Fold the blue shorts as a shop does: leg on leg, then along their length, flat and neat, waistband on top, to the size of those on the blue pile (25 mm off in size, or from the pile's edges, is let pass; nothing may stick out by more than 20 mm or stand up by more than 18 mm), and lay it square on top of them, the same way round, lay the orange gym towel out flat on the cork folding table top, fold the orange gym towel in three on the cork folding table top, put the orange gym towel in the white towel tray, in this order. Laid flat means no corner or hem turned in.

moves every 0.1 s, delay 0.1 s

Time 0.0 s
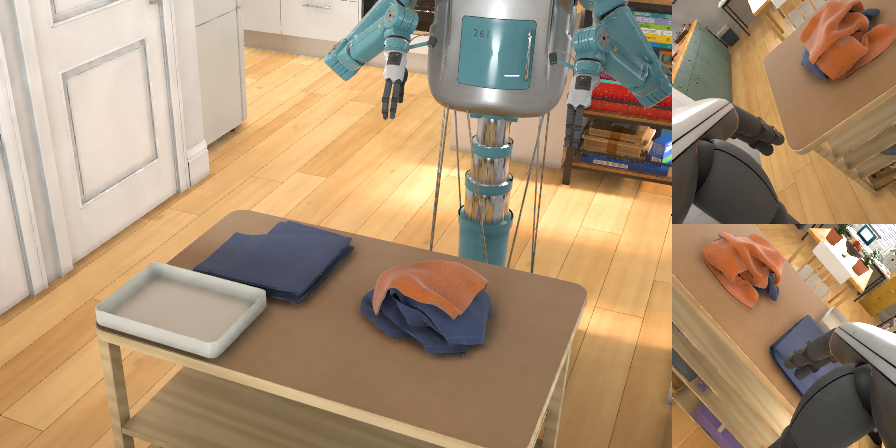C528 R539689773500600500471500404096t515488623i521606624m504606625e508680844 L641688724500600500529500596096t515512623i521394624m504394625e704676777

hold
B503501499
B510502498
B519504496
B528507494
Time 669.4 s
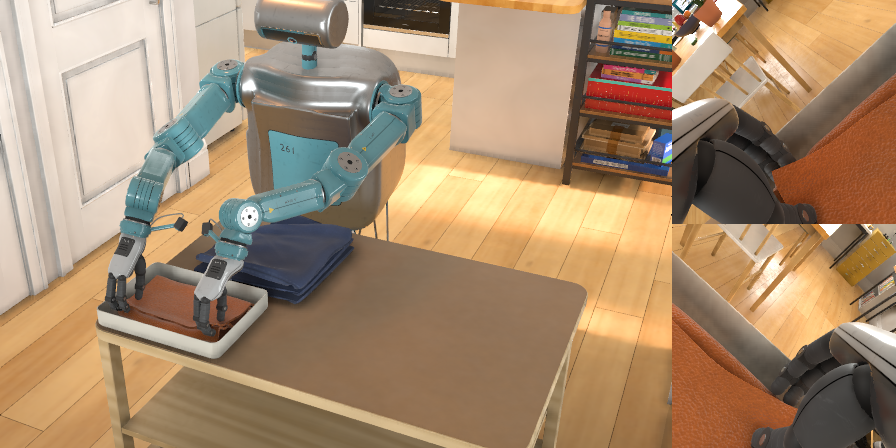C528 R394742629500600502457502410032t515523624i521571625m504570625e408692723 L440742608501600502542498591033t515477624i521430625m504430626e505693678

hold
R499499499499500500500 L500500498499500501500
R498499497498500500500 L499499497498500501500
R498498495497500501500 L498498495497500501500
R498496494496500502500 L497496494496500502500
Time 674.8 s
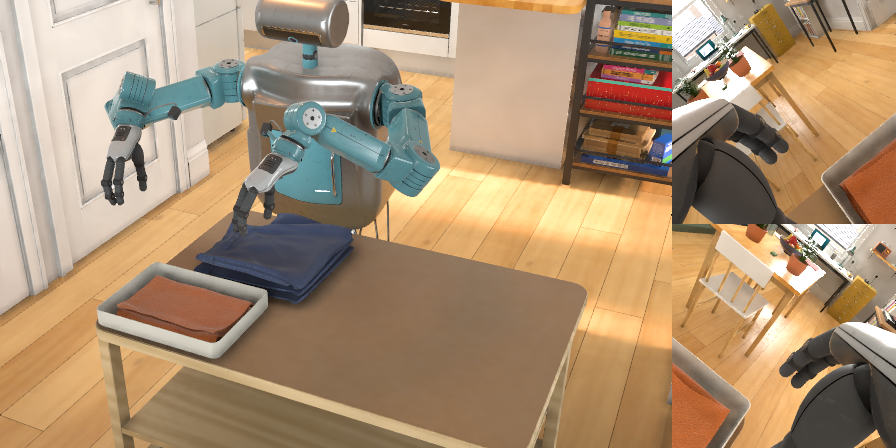C528 R394692657508598483466487407080t515499624i521594625m504594626e375684748 L461692625482598495550513586080t515501624i521406625m504406626e543685670

B453500500
B446500499
B441500499
B437501500
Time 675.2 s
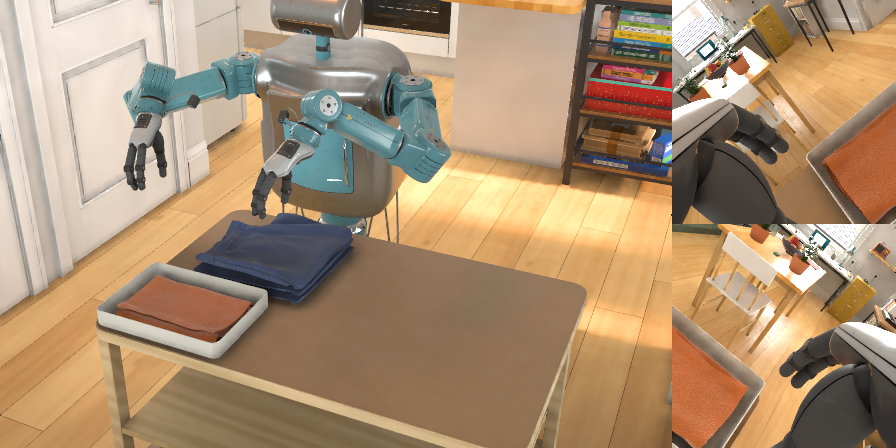C528 R403692675508598483466486407080t515499624i521594625m504594626e384684766 L470692644482598495550513586080t515501624i521406625m504406626e551685688

B435501500
B436500500
B439500500
B443501499
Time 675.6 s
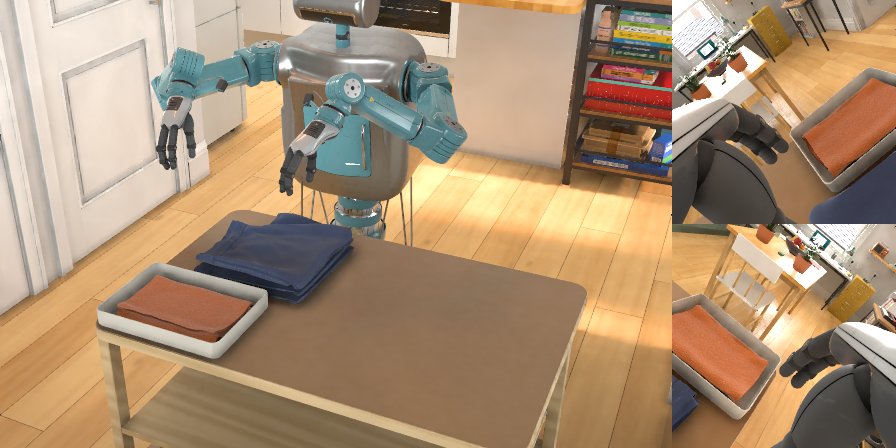C528 R417692704508598482466486407080t515499624i521594625m504594626e399684798 L484692673481598495550514586080t515501624i521406625m504406626e566685720

B449501499
R500500499 B457500500
B467500500
B477500500
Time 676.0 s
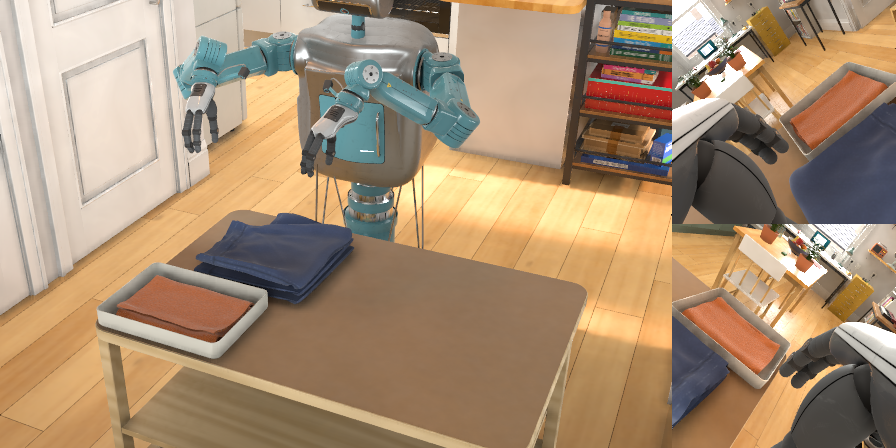C528 R425691722508598482465486407080t515499624i521594625m504594626e406684813 L492692691481598495550514586080t515501624i521406625m504406626e573685734

B488500500
hold
hold
hold
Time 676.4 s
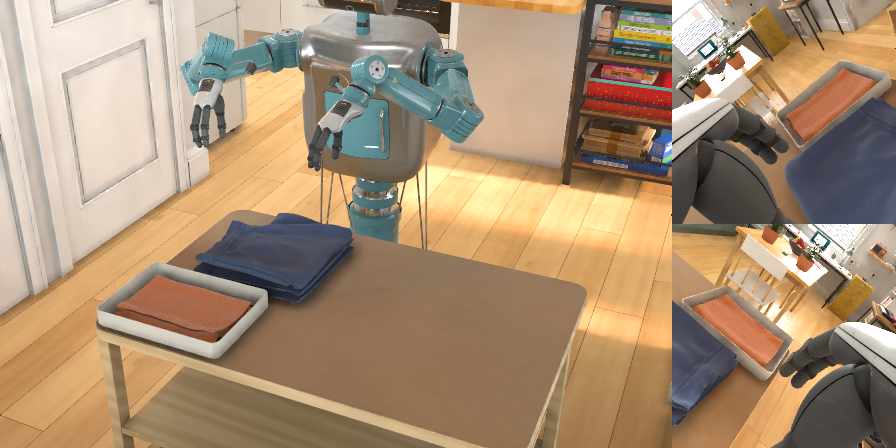C528 R428692728508598482465486407080t515499624i521594625m504594626e409684818 L495692696481598495550514586080t515501624i521406625m504406626e576685740

hold
L500499501
hold
hold
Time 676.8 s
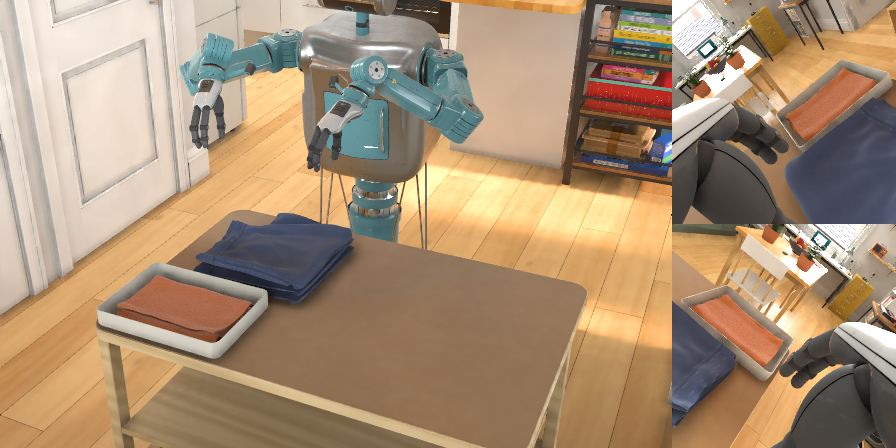C528 R428692728508598483465486407080t515499624i521594625m504594626e409684818 L495692696481598495550514586080t515501624i521406625m504406626e575685740

hold
hold
hold
hold
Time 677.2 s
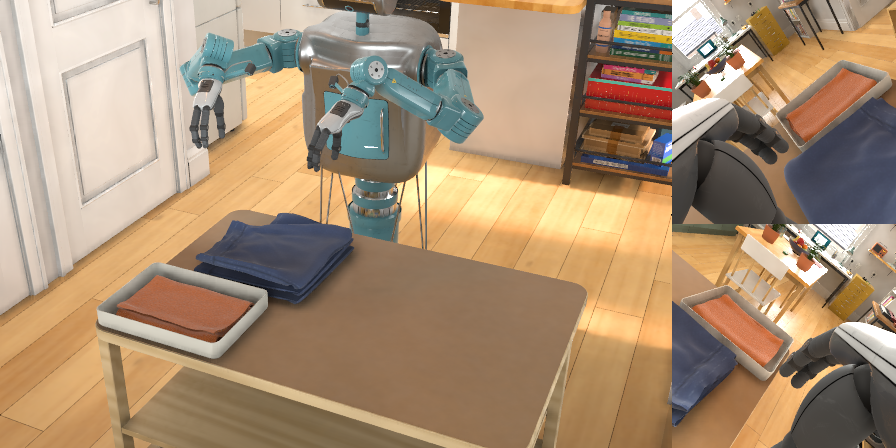C528 R428692728508598483465486407080t515499624i521594625m504594626e409684818 L495692696481598495550514586080t515501624i521406625m504406626e575685740

hold
hold
hold
hold
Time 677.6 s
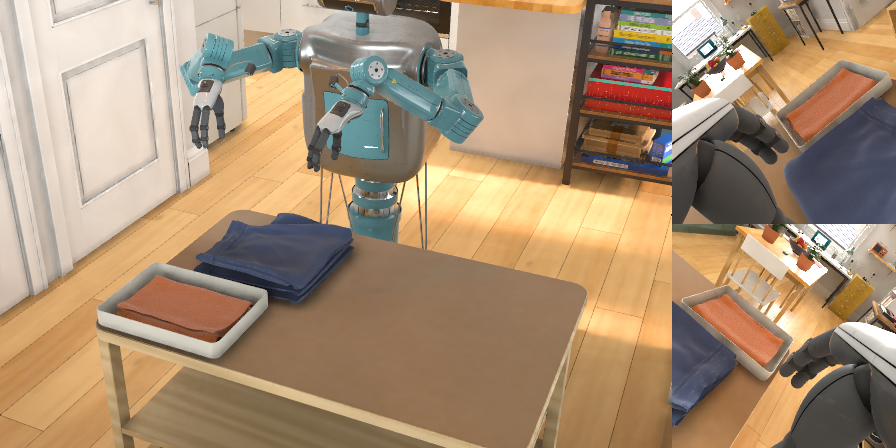C528 R428692728508598483465486407080t515499624i521594625m504594626e409684818 L495692696481598495550514586080t515501624i521406625m504406626e575685740

done
